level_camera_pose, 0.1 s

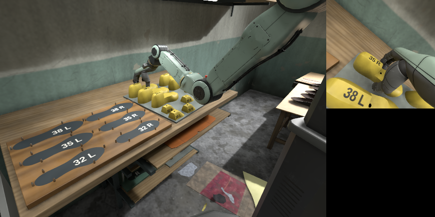R -116 405 980, 0 100 0, -74 0 67, 58, tips 20 18 149, 31 95 150, 8 94 150, -13 48 80. Base. Camera 444, 1 48 88, 100 -2 0
R471601495500600500426500567058t500500500i500500500m500500500r500500500 B500500500

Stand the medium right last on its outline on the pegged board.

R471601495500600500426500567053t500503500i500496500m500496500r500501500
